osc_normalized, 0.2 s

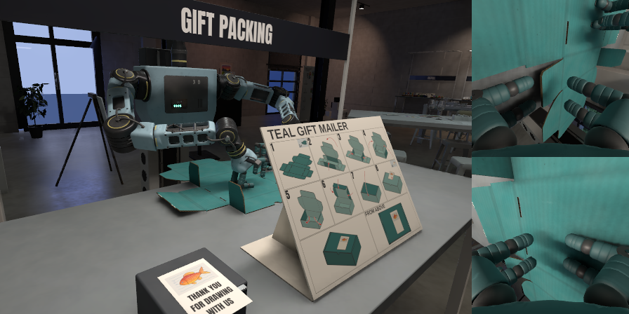R 487 48 12, 1 57 -82, 0 -82 -57, 37, tips 19 -28 112, 19 25 110, -19 25 110, -19 -27 111. L 378 175 20, 0 -73 -68, -1 -68 73, 39, tips 19 27 112, 19 -28 112, -19 -27 112, -19 27 112. Base. Camera 1175 -595 349, -75 61 -26, 62 78 3

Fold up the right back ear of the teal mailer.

[0.000, 0.000, 0.000, 0.000, 0.000, 0.000, 0.25, 0.000, 0.000, 0.000, 0.000, 0.000, 0.000, 0.000, 0.000, 0.000, 0.000, 0.000, 0.000, 0.000, -0.067, 0.025, -0.031, 0.002, -0.002, 0.30, 0.000, 0.000, 0.000, 0.000, 0.000, 0.000, 0.000, 0.000, 0.000, 0.000, 0.000, 0.000, 0.000, 0.000, 0.000]
